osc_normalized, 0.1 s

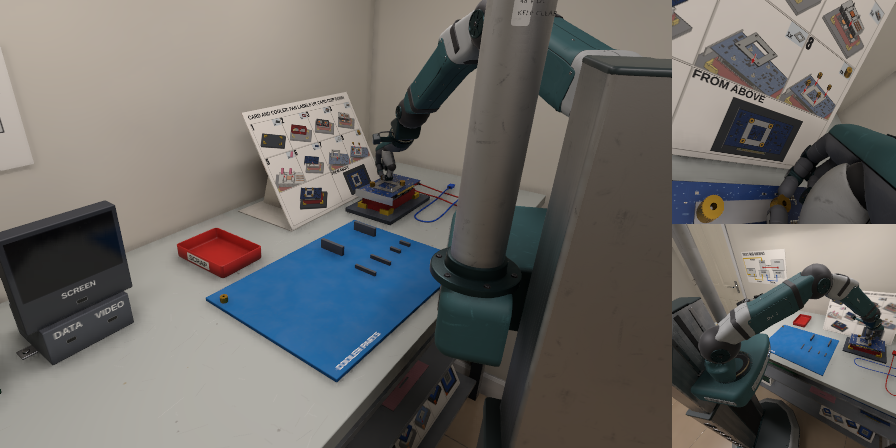R 673 401 67, 0 1 -100, 85 52 0, 3, tips 18 32 107, 19 57 109, 7 44 69. Base. Camera -473 200 478, 87 25 -43, 29 -96 2

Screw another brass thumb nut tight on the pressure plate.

[0.000, 0.000, 0.000, 0.000, 0.000, 0.000, 0.86, -0.012, -0.001, 0.002, 0.010, -0.001, 0.001, 0.000, 0.000, 0.000, 0.000, 0.000, 0.000]
